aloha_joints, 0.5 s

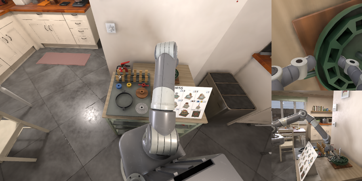R joints 25 60 -21 81 22 33 -22, 609 -443 62, 17 -18 -97, 69 -68 25, 37, tips 0 -13 168, 30 103 173, 0 47 181, -30 94 177. Torso joints 828. Base. Camera 10 130 907, 54 -20 -82, -34 -94 0
[0.429, 1.051, -0.358, 1.421, 0.390, 0.582, -0.389, 0.24, 0.000, -0.013, 0.168, 0.030, 0.103, 0.173, 0.000, 0.047, 0.181, -0.030, 0.094, 0.177, 0.828, 0.000, 0.000, 0.000]

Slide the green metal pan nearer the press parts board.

[0.436, 0.975, -0.315, 1.572, 0.436, 0.474, -0.408, 0.15, 0.000, -0.004, 0.165, 0.030, 0.108, 0.170, 0.000, -0.018, 0.151, -0.030, 0.094, 0.177, 0.828, 0.001, 0.000, -0.001]
